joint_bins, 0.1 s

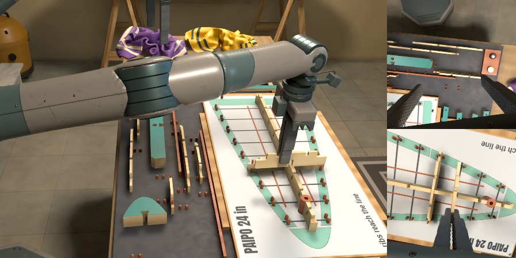R joints 109 26 -122 43 -61 88 23, 789 -365 989, -1 1 -100, -20 -98 -1, 5. L joints 118 30 -99 85 -67 97 -126, 639 173 1105, 0 0 -100, 0 100 0, 128. Torso joints 619. Base. Camera 280 -1061 1620, 31 77 -56, 94 -34 4

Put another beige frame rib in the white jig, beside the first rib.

128 128 128 127 128 128 129 0 128 128 128 128 128 128 128 255 128 128 128 128
